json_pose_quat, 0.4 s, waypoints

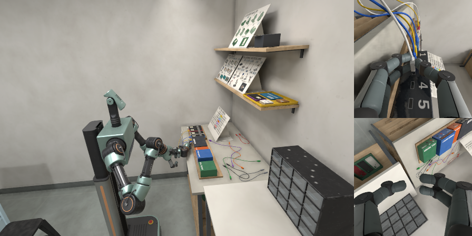R 450 -230 1147, 52 37 -77, 20 82 53, 21, tips 0 -20 130, 12 19 131, -12 18 130. L 604 479 867, 33 94 -13, 17 7 98, 2, tips 0 9 146, 12 -10 147, -12 -9 147. Base. Camera 426 -1212 1800, 4 93 -35, 99 -7 -8
{"right": {"position": [0.450, -0.230, 1.147], "rotation": [0.235, 0.172, 0.925, 0.245], "gripper": 0.021, "thumb": [0.000, -0.020, 0.130], "index": [0.012, 0.019, 0.131], "middle": [-0.012, 0.018, 0.130]}, "left": {"position": [0.604, 0.479, 0.867], "rotation": [0.068, 0.175, 0.730, 0.658], "gripper": 0.002, "thumb": [0.000, 0.009, 0.146], "index": [0.012, -0.010, 0.147], "middle": [-0.012, -0.009, 0.147]}, "base": [0.000, 0.000, 0.000]}

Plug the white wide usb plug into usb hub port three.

{"right": {"middle": [-0.012, 0.019, 0.130]}, "left": {"position": [0.613, 0.479, 0.868], "rotation": [0.069, 0.174, 0.735, 0.652], "gripper": 0.000, "thumb": [0.000, -0.011, 0.135], "index": [0.012, 0.006, 0.140], "middle": [-0.012, 0.007, 0.140]}}
